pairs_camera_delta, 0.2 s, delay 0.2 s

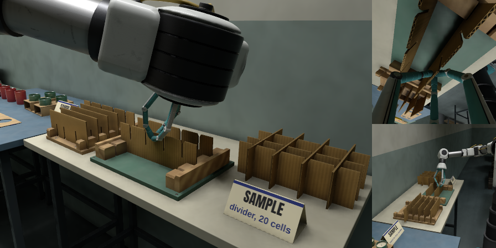R -88 33 844, -38 76 53, -62 21 -75, 0, tips 0 -9 198, 5 3 198, -3 3 198. Camera 380, 1 -95 -30

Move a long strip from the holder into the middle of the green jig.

position x=-1 y=-2 z=-2 rotation rx=+0.0 ry=+0.0 rz=-0.1 grip=+4 thumb thumb_x=+0 thumb_y=-3 thumb_z=+0 index index_x=+2 index_y=+2 index_z=+0 middle middle_x=-3 middle_y=+2 middle_z=+0
